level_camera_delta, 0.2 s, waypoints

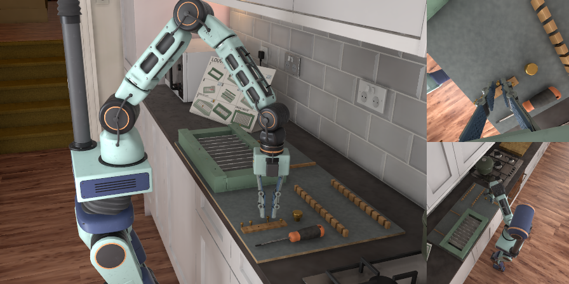R 162 662 1161, 0 100 0, 100 0 -4, 18. Base. Camera 712, 0 36 93, 100 -1 0

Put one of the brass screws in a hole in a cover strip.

R500505500 B500500500
